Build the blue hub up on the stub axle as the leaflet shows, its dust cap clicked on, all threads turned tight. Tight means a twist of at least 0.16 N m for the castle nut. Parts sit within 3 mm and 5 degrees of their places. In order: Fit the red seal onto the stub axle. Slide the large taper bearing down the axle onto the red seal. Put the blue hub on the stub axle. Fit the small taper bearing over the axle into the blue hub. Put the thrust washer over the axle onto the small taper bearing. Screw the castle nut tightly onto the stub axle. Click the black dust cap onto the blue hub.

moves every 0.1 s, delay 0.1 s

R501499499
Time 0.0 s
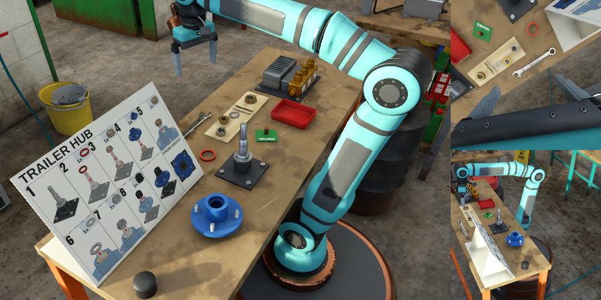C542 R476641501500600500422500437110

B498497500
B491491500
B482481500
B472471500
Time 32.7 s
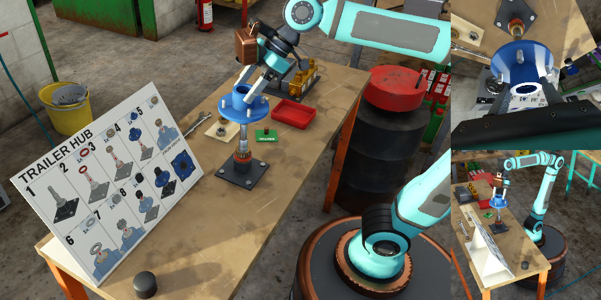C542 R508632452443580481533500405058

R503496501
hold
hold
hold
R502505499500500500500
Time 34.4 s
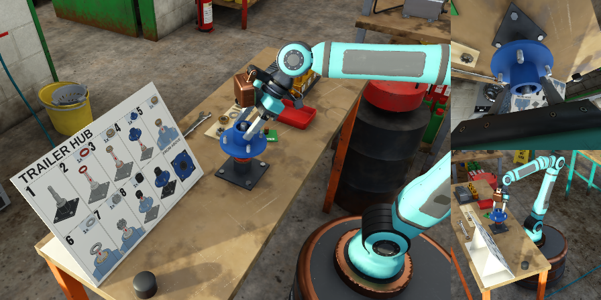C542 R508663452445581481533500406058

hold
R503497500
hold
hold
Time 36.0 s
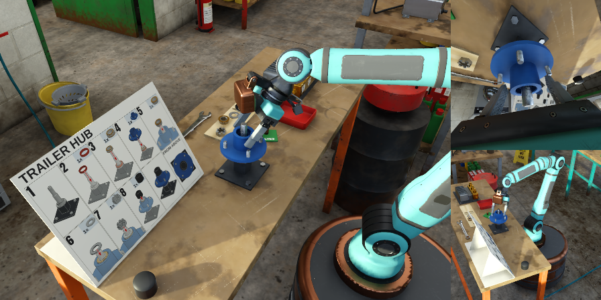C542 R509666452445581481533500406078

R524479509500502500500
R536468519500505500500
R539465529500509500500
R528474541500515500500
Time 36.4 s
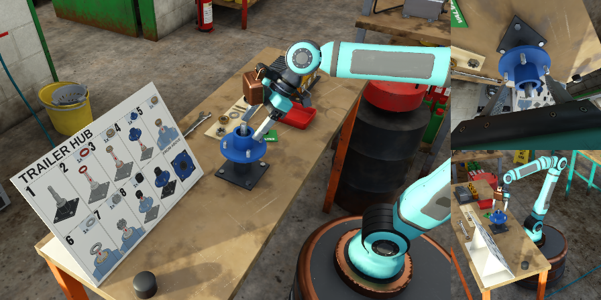C542 R518657458444581483528500404078

R512486550501519500475
R494500554501523500500
R481510556501524501500
R474515556500525501500
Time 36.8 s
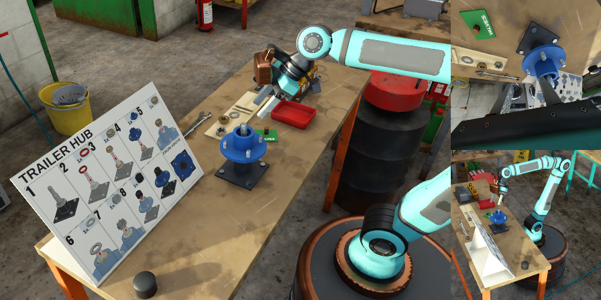C542 R518656472441581495508500400053

R472518556500525501500
R472518556501525501500
R472519555501525501500
R471523554501524501500
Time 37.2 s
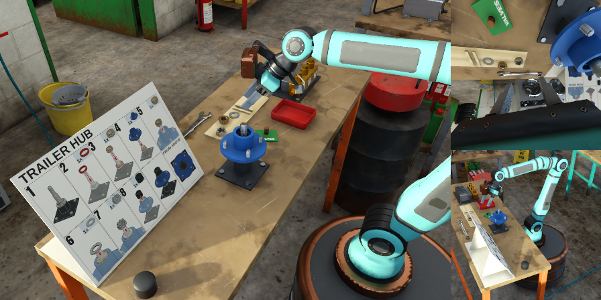C542 R509661489441580510482499402053

R470529552501523501500
R470539546501520501500
R472545537501517501500
R477544525501512501500
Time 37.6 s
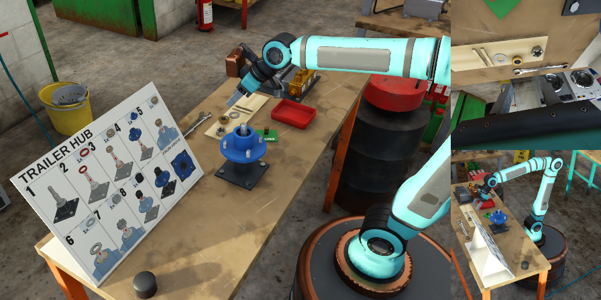C542 R500672504445580524460499408053

R483536515
R491523507
R496511503
hold
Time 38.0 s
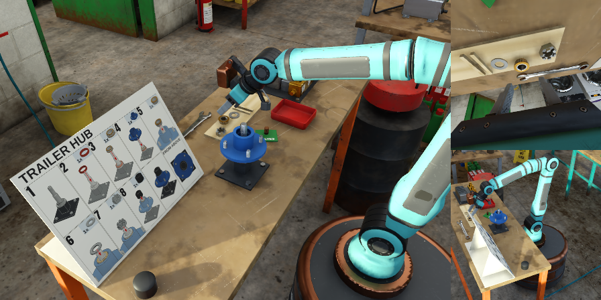C542 R495682508446579527454500411053

hold
hold
hold
R499508502
R497517504
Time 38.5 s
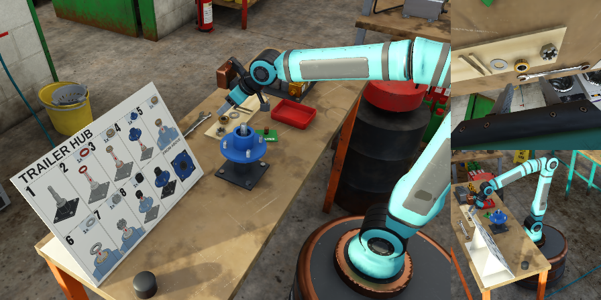C542 R495682508446579527455500411053

R497523505
R497522504
R499518502
R500514501
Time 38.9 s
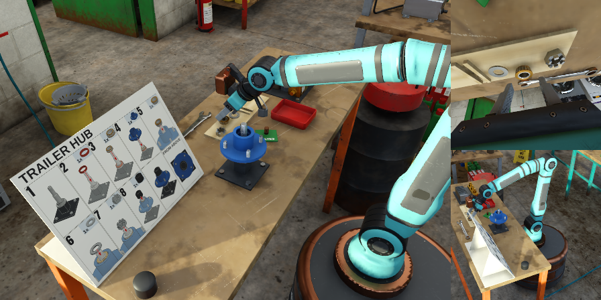C542 R494689510446579527454500411053

hold
hold
hold
hold
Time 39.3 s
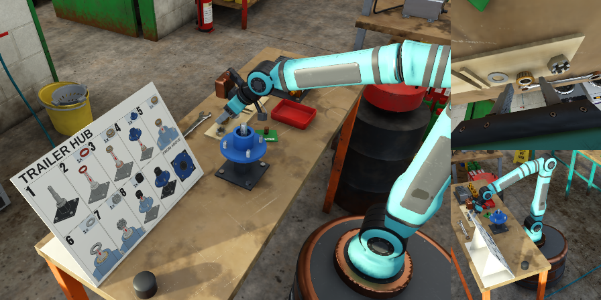C542 R494692510446579527454500411053

R500499499500500500460
R500499499500500500460
R501499499500500500460
hold
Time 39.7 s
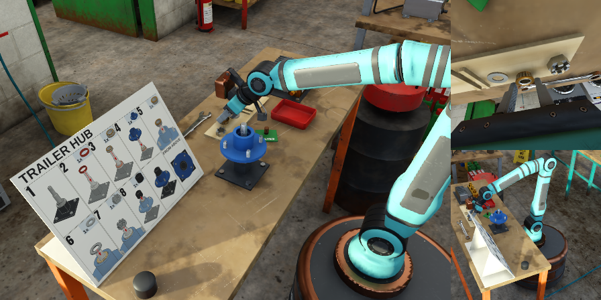C542 R494692510446579527454500411037

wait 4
R501482497500499500500
R502464493500497500500
R504446482500495500500
R508439469500492500500
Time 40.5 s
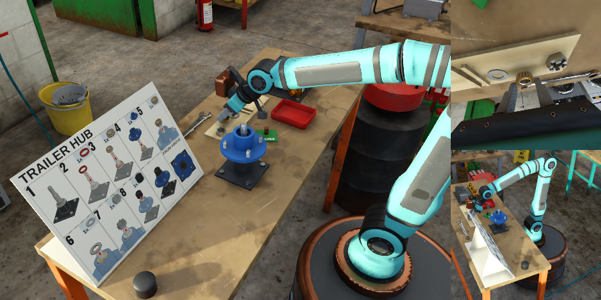C542 R494684508445580526457500410037

R511440456500490500500
R513444447500488500500
R514448442500488500500
R514449440500487500500
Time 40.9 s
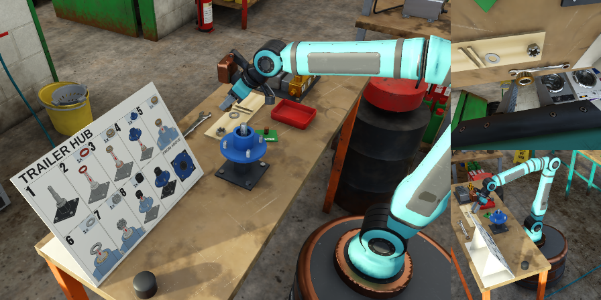C542 R497668496443580521465500406037

R514451439500487500500
R515452439499487500500
R515459439499488500500
R515467439499489500500
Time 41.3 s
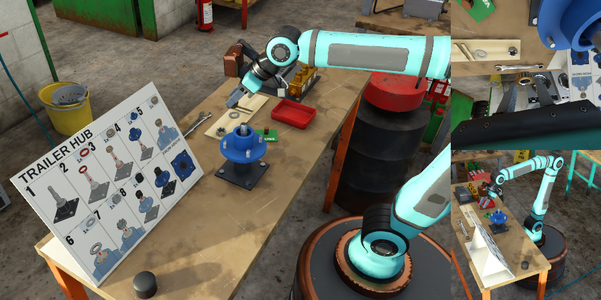C542 R502652475441580513480500402037

R514480443499491500500
R513491447500493500500
R511500455500494500500
R509505462
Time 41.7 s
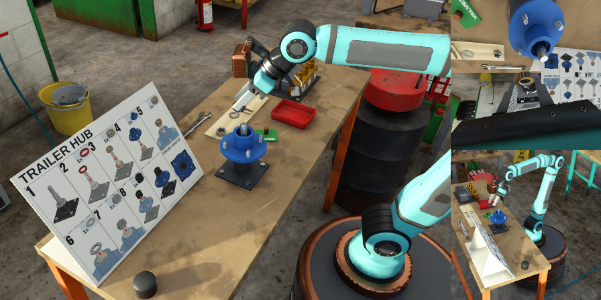C542 R507647458440580508488501401037

R506505475499497500500
R504503486
hold
hold
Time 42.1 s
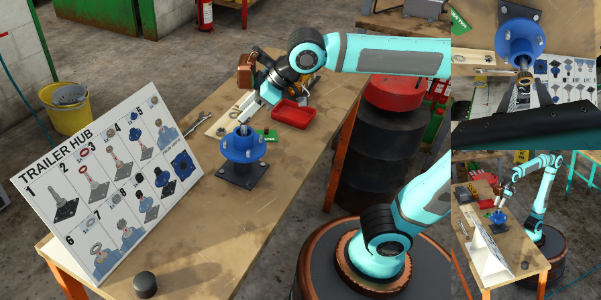C542 R508648452440580506491500400037

hold
R500505499
R500510499
R500515499
R500516499
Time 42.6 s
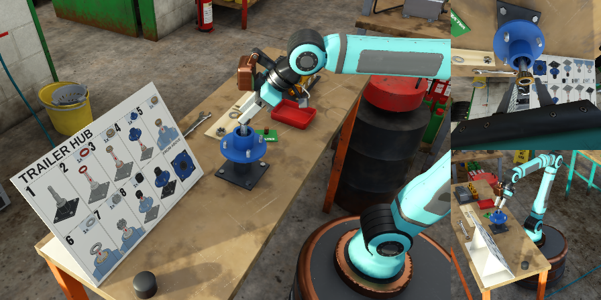C542 R508650452440580505491500400037

R500517499
R501518499
R501519499
R501518499
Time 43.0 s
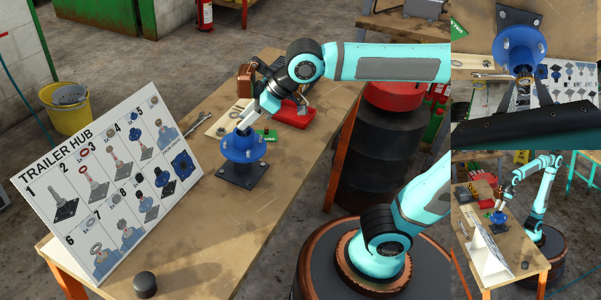C542 R508656452440580505491500400037

R501513499
hold
hold
hold
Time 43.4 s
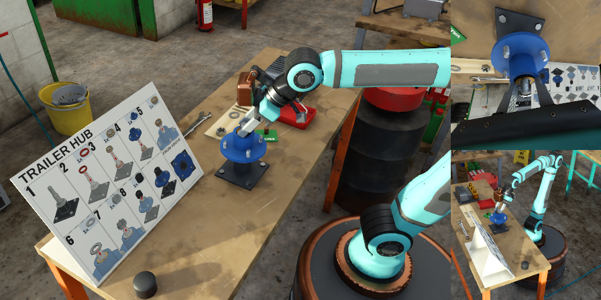C542 R508660452440580505491500400037

R500500500500500500517
hold
hold
hold
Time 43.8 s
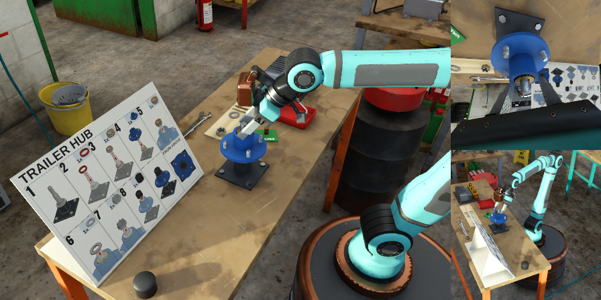C542 R508660452440580505491500400053

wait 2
R512488500500499500500
R524478502500498500500
R532472513500494500500
R533475526500491500500
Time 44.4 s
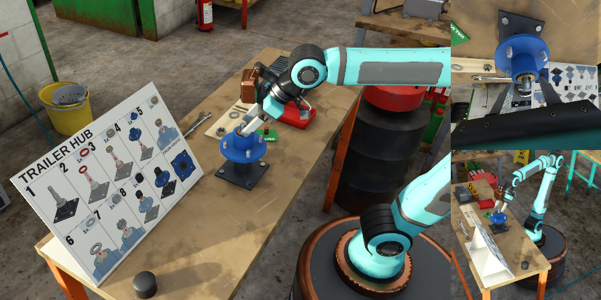C542 R515654454440580503494500400054

R522488539500488500500
R510503548500487500500
R499515554501487500500
R492523559501486500500
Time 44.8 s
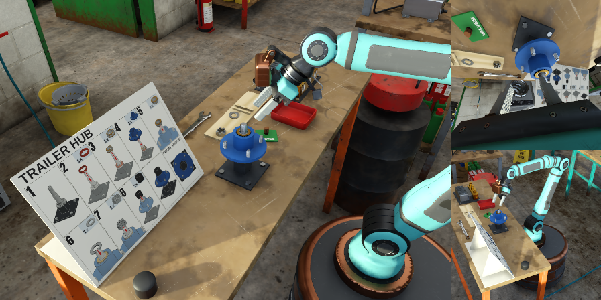C542 R518654467440580496506499400054

R489527563501486500500
R488528564500486500500
R488529565500486500500
R488528565501485500500
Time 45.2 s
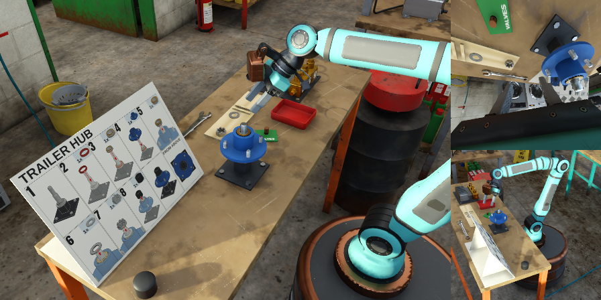C542 R514663486441580486522499402054

R489528565501485500500
R489528564501485500500
R489530562500486500500
R487532558500486500500
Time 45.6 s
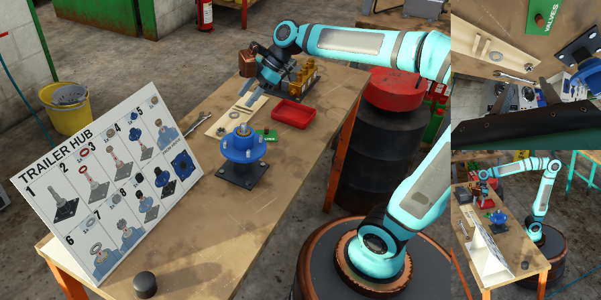C542 R510672507444580477537500407054

R486534547501487500500
R485533529501489500500
R487526512501493500500
R492516502
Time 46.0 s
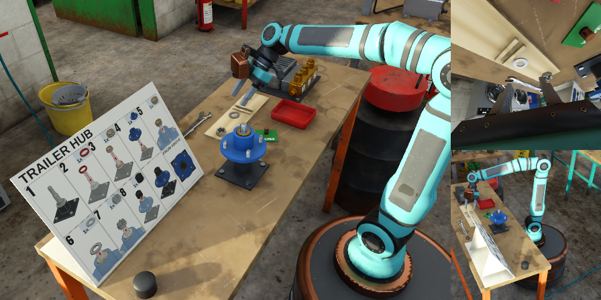C542 R505683519447580470549500413054

hold
hold
hold
hold
R499508498
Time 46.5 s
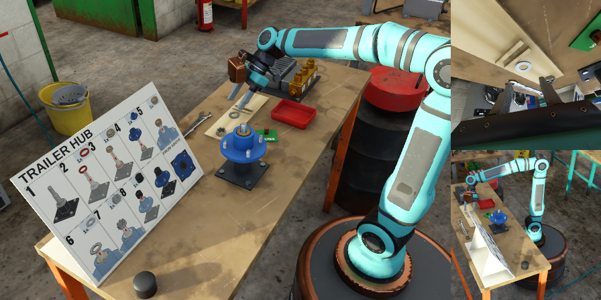C542 R504684519447580470550500413054

R497516497
R495522496
R496522497
R498519498
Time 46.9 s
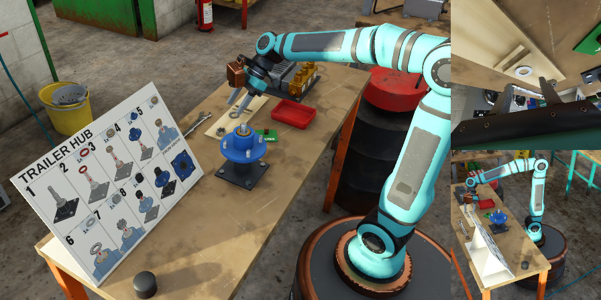C542 R503690518447580470550500413054

R500515499
R500509500
hold
hold
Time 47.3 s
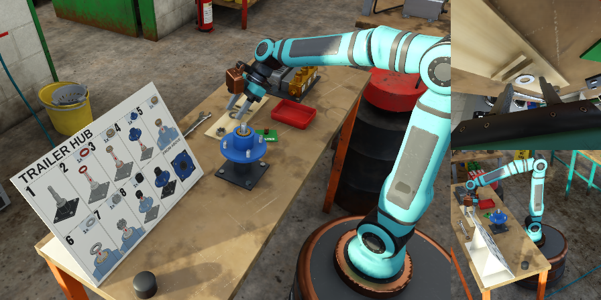C542 R502694518447580470550500413054

hold
R501499499500500500460
R501499499500500500460
R501499499500500500460
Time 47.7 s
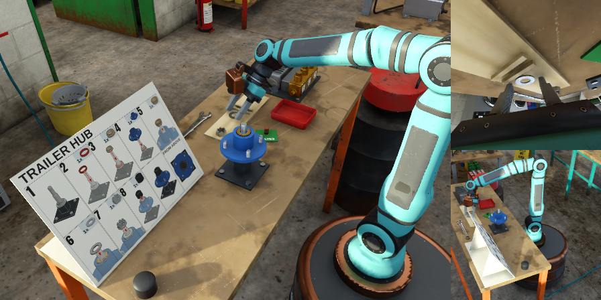C542 R503694518448580470550500413036

R501499499500500500490
R501499499500500500490
R501499499500500500490
hold
hold
hold
R500499500
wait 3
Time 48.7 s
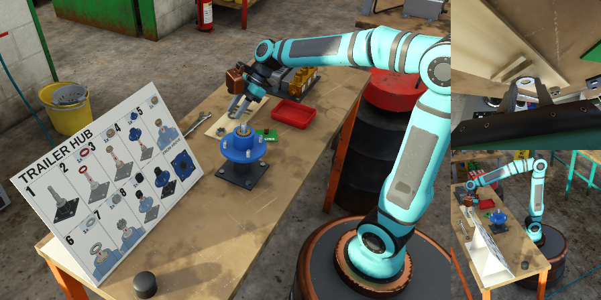C542 R502694518448580470550500413036

R501482497500502500500
R501465493500504500500
R502449482500507500500
R503443471500511500500
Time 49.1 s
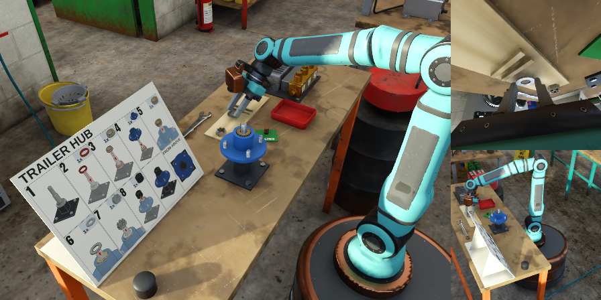C542 R502689517447580471548500412036

R503446457500514500500
R503450448500516501500
R504455443500516501500
R505457441500517501500
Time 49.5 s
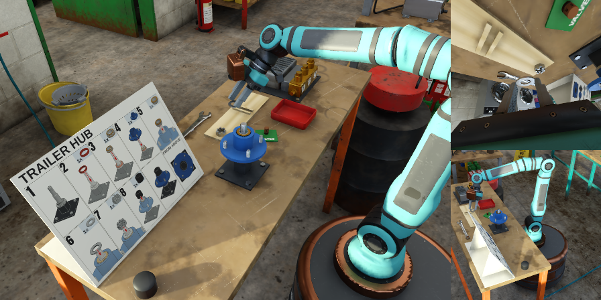C542 R503673504444580480534500406036

R505458440500517501500
R505458440500517501500
R505458440500517500500
R505460440499516500500
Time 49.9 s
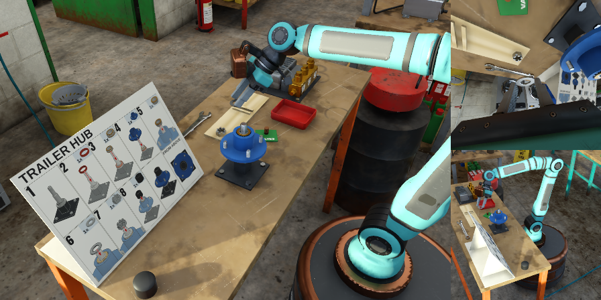C542 R505658483440580492514501401036

R505467441499515500500
R505475442499514501500
R505486446500512501500
R504494451500509501500
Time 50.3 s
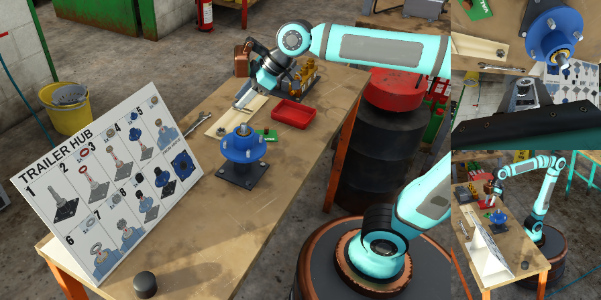C542 R507650465440580502498500400036

R504502458500507501500
R503506465499505500500
R502505476
hold
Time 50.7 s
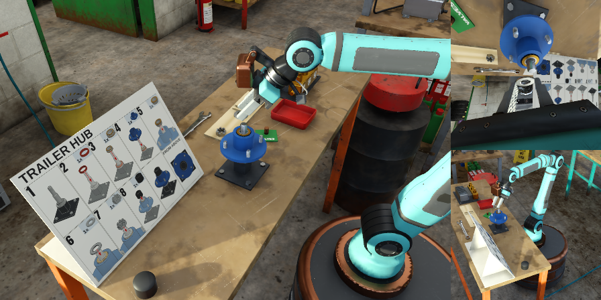C542 R508650454440580506491500400036

hold
hold
hold
R503504499
R504508499500500501500
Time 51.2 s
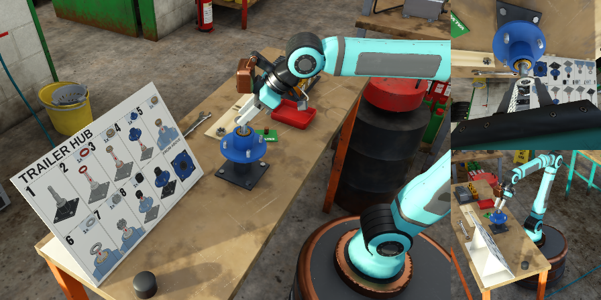C542 R508651452440580505491500400036

R504511498
R503512499
R502513499
R501514499
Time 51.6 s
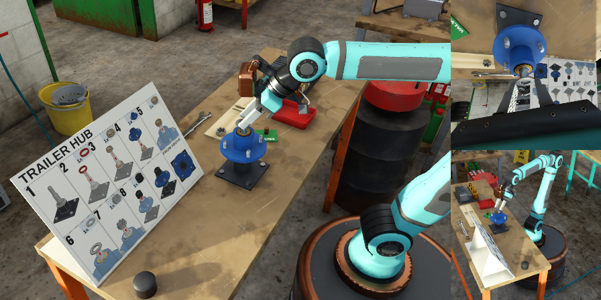C542 R509654452439579505491500400036

R499515499
R499514499
R499510499
hold
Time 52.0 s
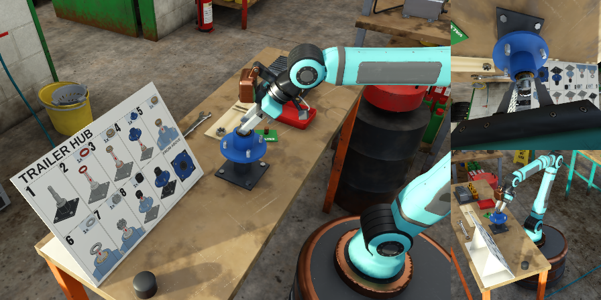C542 R509659452439579505491500400036

hold
hold
hold
R500499499
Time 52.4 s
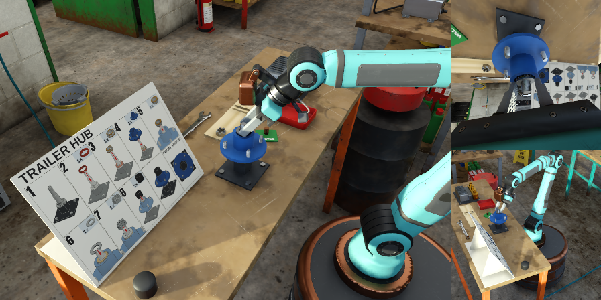C542 R509659452439579505491500400036

hold
hold
hold
hold
hold
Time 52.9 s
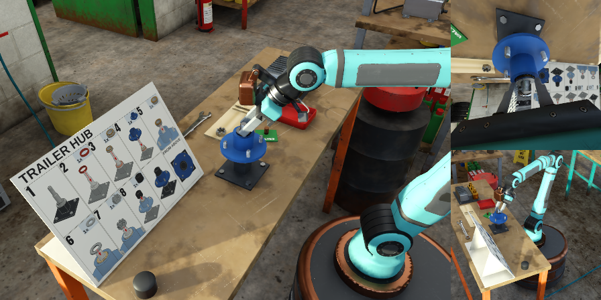C542 R509659452439579505491500400036

hold
hold
R500499499500500500518
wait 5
R512487500500496498500
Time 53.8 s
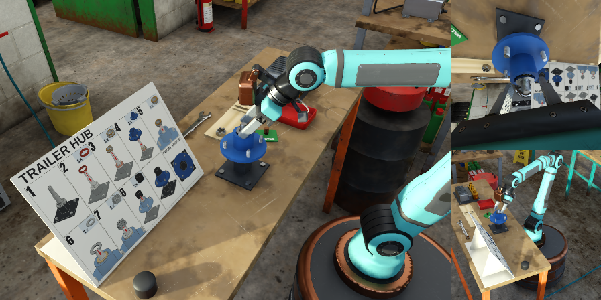C542 R509659452440579505491500400054

R521475502500491496500
R521469510501482491500
R512474520501473487500
R496486531502466483500
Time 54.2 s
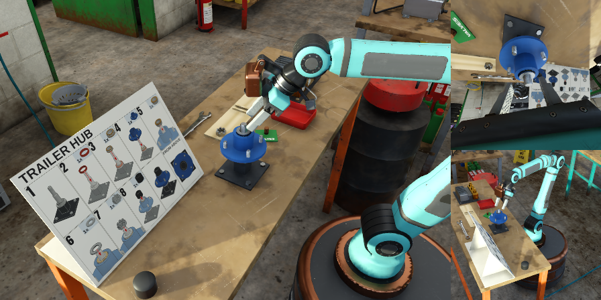C542 R515651456447585495510501401054

R484497538503463482500
R477503542505462482500
R474507544507462483500
R474507545509462484500
